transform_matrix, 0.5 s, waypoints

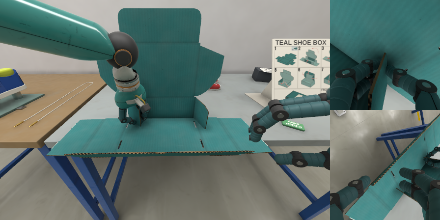R 347 -185 897, 27 53 -80, 40 70 60, 46, tips 0 -32 145, 12 31 146, -12 31 147. L 546 102 803, 27 4 -96, -62 77 -14, 0, tips 0 8 144, 12 -8 146, -12 -8 146. Base. Head 0 32. Camera 198 0 1060, 85 0 -52, 0 -100 0
right matrix: -0.878 0.395 0.269 0.347 0.478 0.699 0.532 -0.185 0.022 0.595 -0.803 0.897; gripper: 0.046; thumb: 0.000 -0.032 0.145; index: 0.012 0.031 0.146; middle: -0.012 0.031 0.147
left matrix: -0.736 -0.623 0.266 0.546 -0.637 0.770 0.040 0.102 -0.229 -0.140 -0.963 0.803; gripper: 0.000; thumb: 0.000 0.008 0.144; index: 0.012 -0.008 0.146; middle: -0.012 -0.008 0.146
base: 0.000 0.000 0.000
head: 0.000 0.551

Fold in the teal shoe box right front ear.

right matrix: -0.878 0.398 0.266 0.347 0.478 0.699 0.531 -0.185 0.025 0.594 -0.804 0.896; gripper: 0.047; index: 0.012 0.031 0.147; middle: -0.012 0.031 0.146
left matrix: -0.738 -0.622 0.263 0.546 -0.636 0.771 0.040 0.102 -0.227 -0.138 -0.964 0.781; thumb: 0.000 0.007 0.144; index: 0.012 -0.006 0.145; middle: -0.012 -0.006 0.145
